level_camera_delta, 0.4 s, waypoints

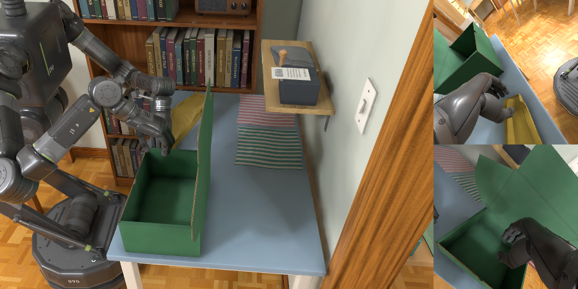R -164 622 766, 0 100 0, 99 0 11, 30, tips 15 24 124, 21 69 125, 4 70 125, -12 70 122, -28 72 109. L -205 819 1022, 1 100 7, 6 -7 100, 32, tips 15 -24 125, 21 -70 125, 4 -71 125, -13 -71 122, -27 -73 109. Base. Camera 1623, 1 62 78, 100 -1 0

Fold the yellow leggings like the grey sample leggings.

R500500500500500500501t500500500i500500500m500500500r500500500l501500500 L499514495500500500500t500500499i500500500m500500500r500500500l500500500 B500500500
